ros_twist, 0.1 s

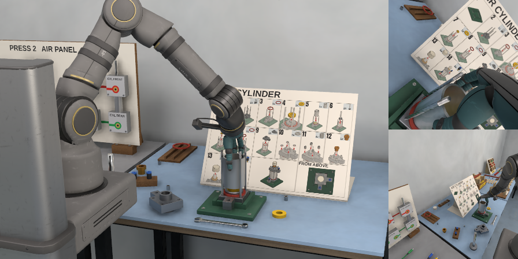R 376 -282 921, 0 0 -100, 100 2 0, 50, tips 12 8 105, 18 70 105, 3 71 105. Base. Camera -976 -688 1414, 90 34 -27, 35 -94 -2

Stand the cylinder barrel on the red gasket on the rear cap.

twist: {linear: {x: 0.000, y: 0.000, z: 0.000}, angular: {x: 0.00, y: 0.00, z: 0.00}}
gripper: {position: 0.035}
thumb: {thumb_x: 0.000, thumb_y: 0.000, thumb_z: 0.000}
index: {index_x: 0.000, index_y: 0.000, index_z: 0.000}
middle: {middle_x: 0.000, middle_y: 0.000, middle_z: 0.000}
cmd_vel: {linear: {x: 0.000, y: 0.000}, angular: {z: 0.00}}
